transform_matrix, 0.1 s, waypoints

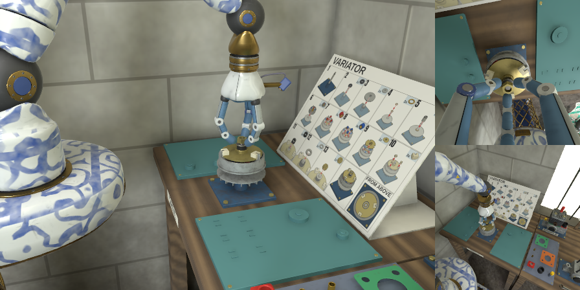R 488 59 934, -1 0 -100, -62 -78 0, 26, tips 0 -21 146, 18 10 146, -18 10 146. Base. Camera 205 -702 1265, 26 88 -40, 96 -29 0
matrix: 0.783 -0.622 -0.005 0.488 -0.622 -0.783 0.003 0.059 -0.006 0.001 -1.000 0.934; gripper: 0.026; thumb: 0.000 -0.021 0.146; index: 0.018 0.010 0.146; middle: -0.018 0.010 0.146
base: 0.000 0.000 0.000

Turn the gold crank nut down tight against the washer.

matrix: 0.985 0.175 -0.005 0.489 0.175 -0.985 0.005 0.058 -0.004 -0.006 -1.000 0.933; gripper: 0.025; thumb: 0.000 -0.020 0.146
